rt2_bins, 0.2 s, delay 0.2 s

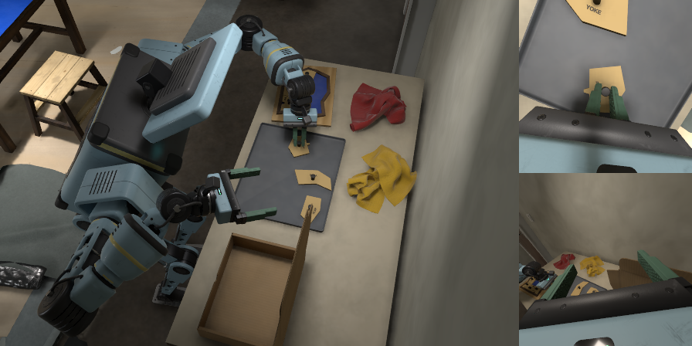R 456 -272 1210, 89 41 -21, 42 -91 4, 110. L 518 187 829, 3 -33 -94, -100 -9 0, 15. Base. Camera 559 -896 2180, -10 57 -82, 99 12 -3

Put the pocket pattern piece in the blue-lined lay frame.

0 128 128 128 128 128 128 0 128 137 151 128 130 167 222 128 128 128
